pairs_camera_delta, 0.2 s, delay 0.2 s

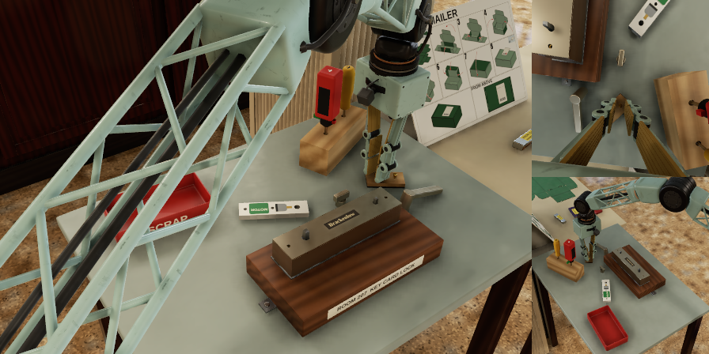R 237 -21 1196, 0 78 63, -56 -52 64, 22. Base. Camera 778, 0 -78 -63

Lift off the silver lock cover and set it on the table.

position x=-3 y=-48 z=-45 rotation rx=+0.1 ry=+0.0 rz=+0.0 grip=+39 | base forward=+0 left=+0 turn_left=+0.0
